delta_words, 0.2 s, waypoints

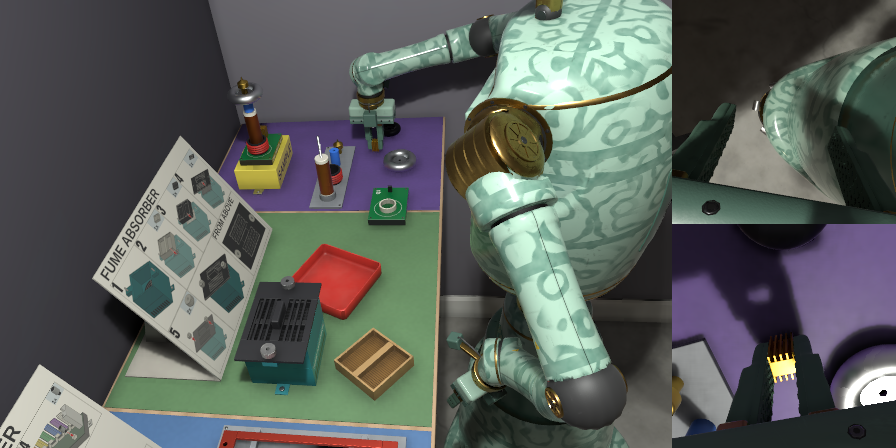R -11 892 1390, 0 100 0, 98 0 -20, 16. L 128 1079 741, -22 91 36, 86 1 52, 71. Base. Camera 1750, -8 64 77, 99 13 0

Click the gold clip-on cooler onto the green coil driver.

R right 2 up 25 near 20 tipaway 0 close 16 L right 0
